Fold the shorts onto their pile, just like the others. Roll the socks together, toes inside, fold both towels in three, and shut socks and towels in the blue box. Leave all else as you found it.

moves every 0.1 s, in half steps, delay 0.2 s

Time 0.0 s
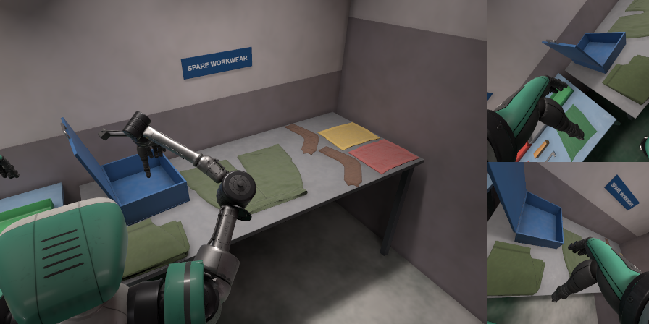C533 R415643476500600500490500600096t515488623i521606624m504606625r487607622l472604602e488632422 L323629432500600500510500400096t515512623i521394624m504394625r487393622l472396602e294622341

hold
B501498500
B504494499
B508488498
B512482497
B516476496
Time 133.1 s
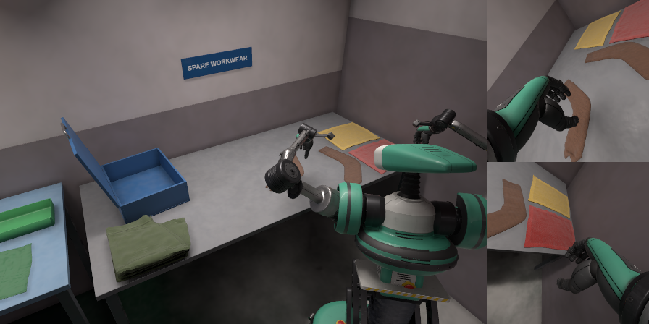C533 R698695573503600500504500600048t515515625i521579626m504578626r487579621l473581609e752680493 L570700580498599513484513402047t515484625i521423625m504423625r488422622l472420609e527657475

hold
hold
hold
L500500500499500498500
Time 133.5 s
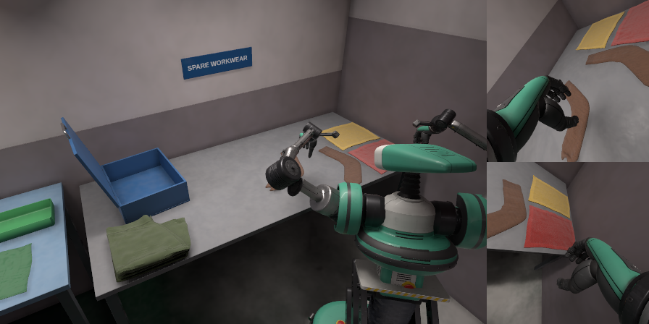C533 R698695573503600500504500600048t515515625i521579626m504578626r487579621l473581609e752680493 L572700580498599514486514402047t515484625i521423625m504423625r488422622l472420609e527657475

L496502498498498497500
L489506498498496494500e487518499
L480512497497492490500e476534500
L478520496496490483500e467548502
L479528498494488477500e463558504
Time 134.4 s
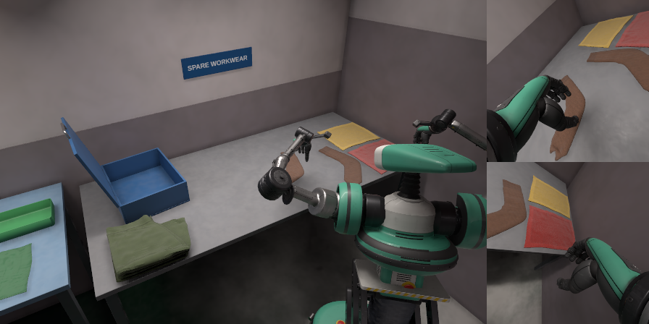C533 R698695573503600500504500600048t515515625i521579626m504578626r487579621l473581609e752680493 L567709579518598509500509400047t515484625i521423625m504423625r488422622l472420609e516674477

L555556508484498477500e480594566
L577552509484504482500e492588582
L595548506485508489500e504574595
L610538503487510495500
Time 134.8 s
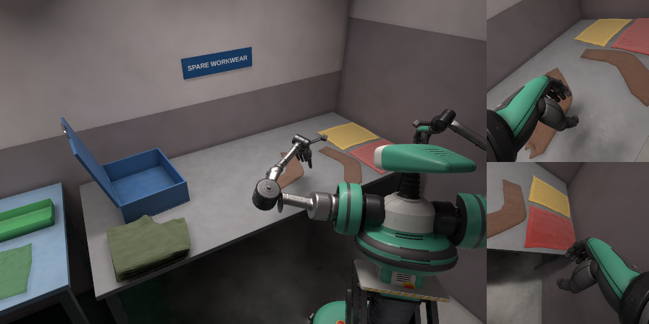C533 R698695573503600500504500600048t515515625i521579626m504578626r487579621l473581609e752681493 L578720580534594498502497400047t515484625i521423625m504423625r488422622l472420609e512693490

L619530498490512503500e531542608
L620520493494512509500e540522607
L615510489502512516500e552500603
L607508485506512523500e557482597
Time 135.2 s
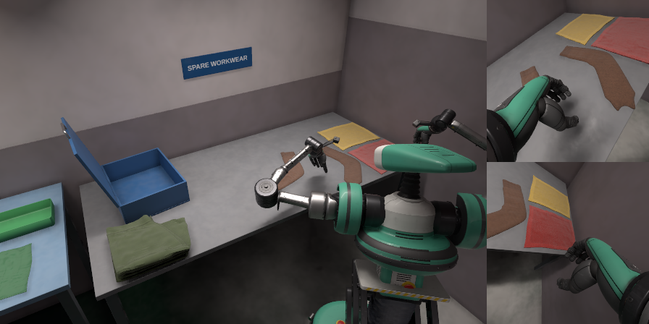C533 R698695573503600500504500600048t515515625i521579626m504578626r487579621l473581609e752680493 L601726580533594488494490401047t515484625i521423625m504423625r488422622l472420609e517702511

L597500485509510526500e560470587
L577498484511508526500e561462572
L561496486515504524500e557454555
L547494491516502523500e549450541
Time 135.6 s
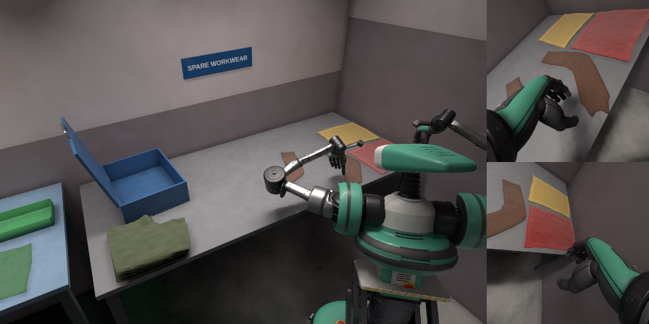C533 R698695573503600500504500600048t515515625i521579626m504578626r487579621l473581609e752680493 L619728577515598492489493401047t515484625i521423625m504423625r488422622l472420609e530697529

L534494493517502520500e544458530
L527494496514502517500e536468523
L517496496511500512500e525474514
L510498497507500507500e516484508
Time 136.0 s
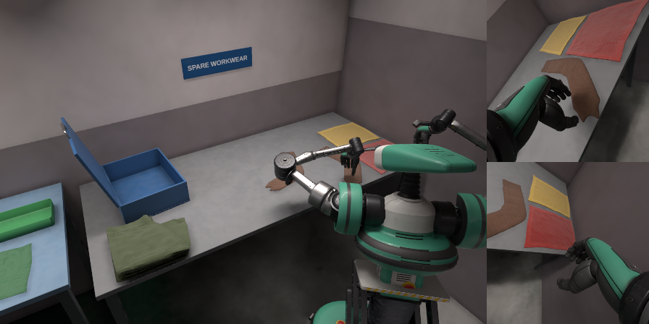C533 R698695573503600500504500600048t515515625i521579626m504578626r487579621l473581609e752680493 L627727577501600503488503401047t515484625i521423625m504423625r488422622l472420609e539688536

Le507492503
hold
L499498498
hold
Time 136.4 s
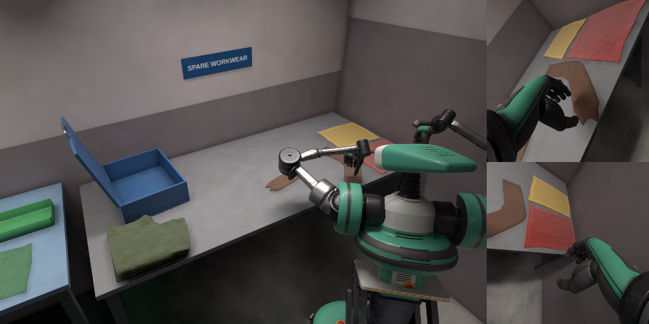C533 R698695573503600500504500600048t515515625i521579626m504578626r487579621l473581609e752680493 L628726576497600506488505401047t515484625i521423625m504423625r488422622l472420609e541686537

hold
L500520500
L502542499
L502556499
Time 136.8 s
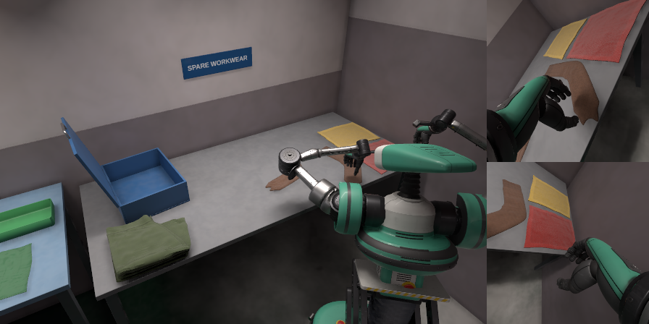C533 R698695573503600500504500600048t515515625i521579626m504578626r487579621l473581609e752680493 L628729576497600506488505401047t515484625i521423625m504423625r488422622l472420609e541686537

L502554499
L502552499
L500550497
L502532499e505508504
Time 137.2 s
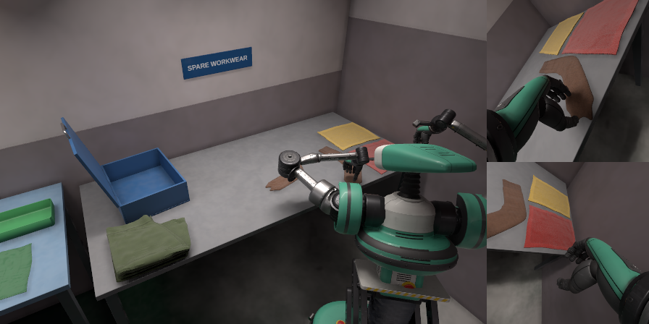C533 R698695573503600500504500600048t515515625i521579626m504578626r487579621l473581609e752680493 L628740576497600506488505401047t515484625i521423625m504423625r488422622l472420609e541691538

Le503496500
L500500500
hold
L499500498498500501500
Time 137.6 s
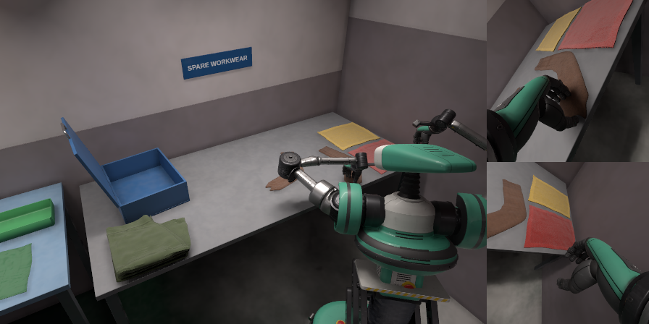C533 R698695573503600500504500600048t515515625i521579626m504578626r487579621l473581609e752680493 L628743576498600506488505401047t515484625i521423625m504423625r488422622l472420609e541691539

hold
hold
hold
L499500498
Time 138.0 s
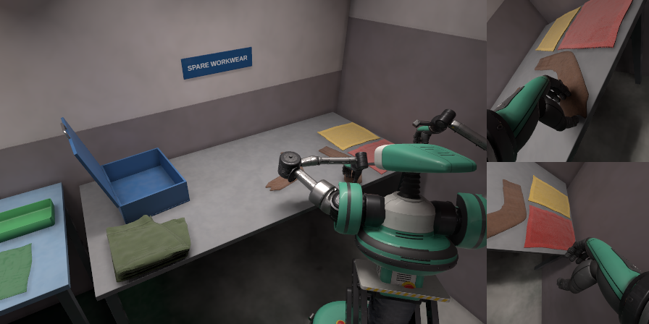C533 R698695573503600500504500600048t515515625i521579626m504578626r487579621l473581609e752680493 L628743576497600505488505401047t515484625i521423625m504423625r488422622l472420609e541691539

L499504498
L500506500
L500506500
L500504500
L500506500
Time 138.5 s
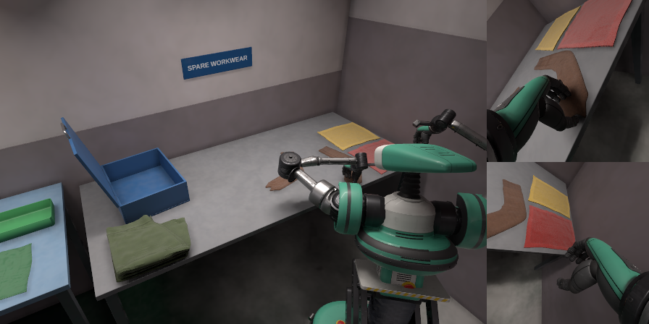C533 R698695573503600500504500600048t515515625i521579626m504578626r487579621l473581609e752680493 L628744576497600505488505401047t515484625i521423625m504423625r488422622l472420609e541692539

L500506500
hold
hold
hold
Lt501499499
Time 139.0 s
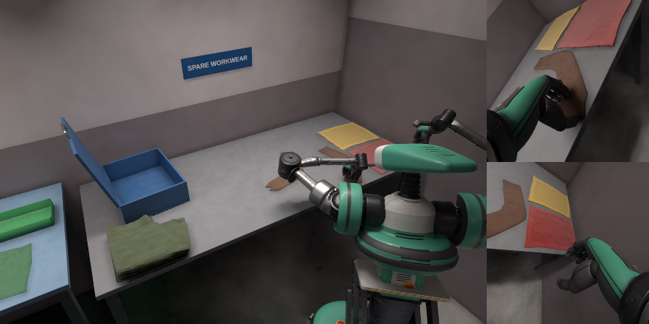C533 R698695573503600500504500600048t515515625i521579626m504578626r487579621l473581609e752680493 L628744576497600505488504401047t514484624i521423625m504423625r488422622l472420609e541692539

L500504500
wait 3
Lt502498501
hold
hold
Lt501495500i500505500m500505500r500505500l500505500
hold
Li500505500m500505500r500505500l500504500
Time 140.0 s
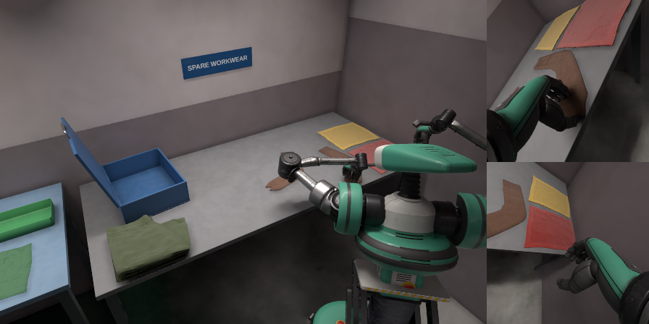C533 R698695573503600500504500600048t515515625i521579626m504578626r487579621l473581609e752680493 L628744576497600505488504401044t514484624i521425625m504425625r488425622l472423609e541692539

Lt501495500i500504500m500505500r500506500l500505500
Lt500495500i500504500m500505500r500506500l500505500
Li500504500m500505500r500506500l500505500
Lt500494500i500505500m500505500r500506500l500505500
